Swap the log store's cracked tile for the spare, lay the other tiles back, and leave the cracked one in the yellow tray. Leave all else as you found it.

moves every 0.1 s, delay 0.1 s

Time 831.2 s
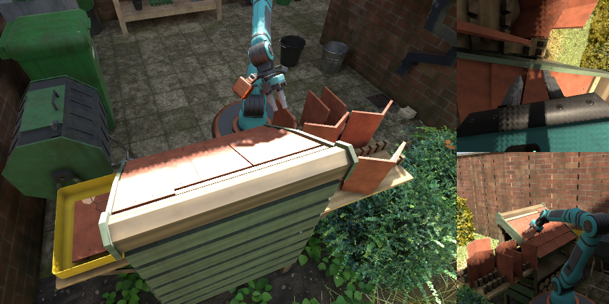C549 R559676465537575446563436455042

R549500528507479511500
R547501527507479511500
R545501526507480511500
R545502525507481511500
R545503525507482511500
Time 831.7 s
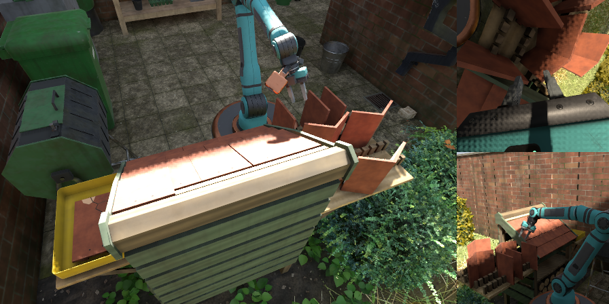C549 R581676479536587467586455474042

R545503525506482511500
R545504525506481512500
R545504525506481512500
R547505525506481513500
R550505526506480513500
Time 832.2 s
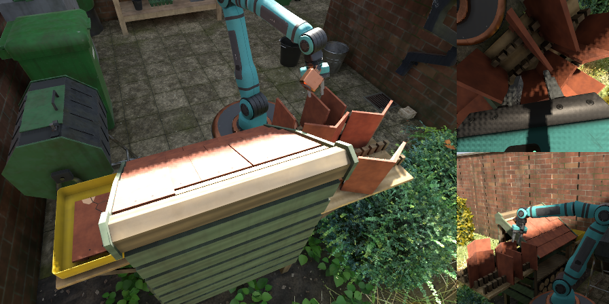C549 R601677491524596484597476498042

R552508527506479514500
R550510527506479513500
R542512524505483511500
R531514519505487508500
R520514512504492505500
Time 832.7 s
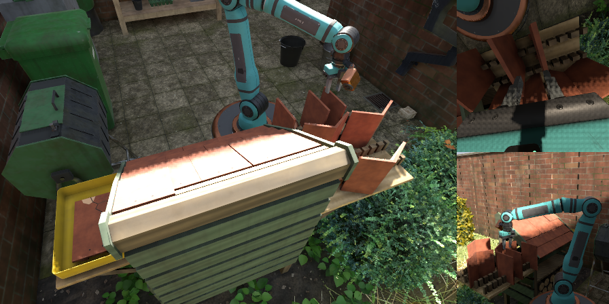C549 R623681502505600496596497528042

R511513507
hold
R501502503500499500500
hold
R500500501500500500500
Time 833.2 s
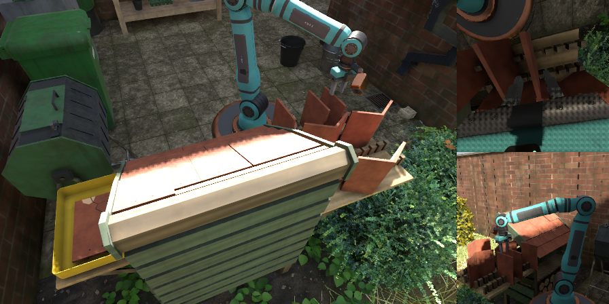C549 R628686506500600500593500535042

hold
R500511500
R501530500
R501542499500499500494
R500541500
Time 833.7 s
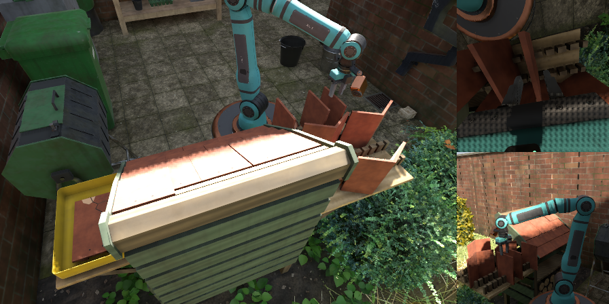C549 R629691505500600500593500536042

R500529501500500500492
R500517501
R500507501
hold
hold
